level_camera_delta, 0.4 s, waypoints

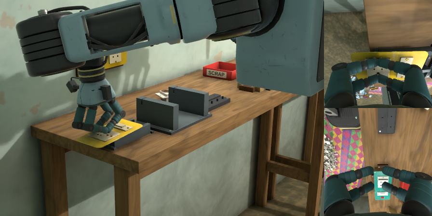R 265 290 1483, 0 100 0, -79 0 62, 14, tips 19 -15 109, 19 15 109, -19 15 109, -19 -15 110. L -137 408 1061, 12 99 -1, 66 -7 75, 0, tips 19 5 109, 19 -6 109, -19 -5 108, -19 5 108. Base. Camera 434, 0 31 95, 100 0 0

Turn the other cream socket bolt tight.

R500500500500500500499t500500500i500500500m500500500r500500500 L496502496501544502501t500489490i500516485m500515486r500485486 B500500500
